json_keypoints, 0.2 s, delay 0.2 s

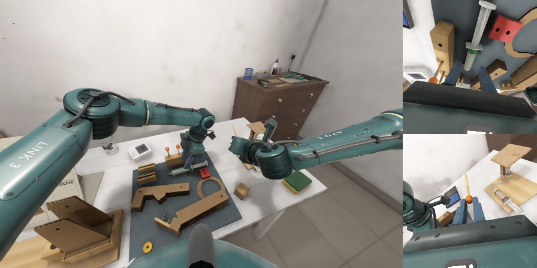R 491 -135 187, 87 10 -48, -2 -97 -25, 14. L 489 68 77, -15 37 -92, -94 -35 1, 42. Base. Head 0 38. Camera 116 0 516, 79 0 -62, 0 -100 0
{"right": {"points": [386.5, -147.7, 245.1, 491.2, -118.5, 191.5, 490.4, -151.8, 182.8]}, "left": {"points": [506.0, 23.4, 186.6, 459.6, 57.5, 76.9, 517.4, 79.1, 76.5]}, "base": [0.0, 0.0, 0.000], "head": [0.001, 0.664]}

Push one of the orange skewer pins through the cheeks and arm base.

{"right": {"points": [386.4, -147.7, 245.2, 491.0, -125.5, 189.7, 490.5, -144.8, 184.6]}, "left": {"points": [508.0, 25.2, 157.6, 461.6, 59.3, 47.9, 519.4, 80.9, 47.5]}, "base": [-0.1, 0.1, 0.000]}
